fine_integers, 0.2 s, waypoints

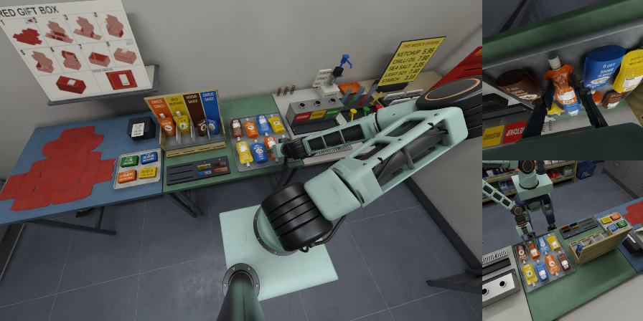R 423 -153 31, 54 1 -84, -2 100 -1, 40. Base. Camera -15 121 757, 49 -10 -87, -20 -98 0
42289,-15262,3138,-286,25653,-9,4049,0,0,0

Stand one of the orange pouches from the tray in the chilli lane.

42285,-15253,3258,-279,25665,4,3555,-3,12,0
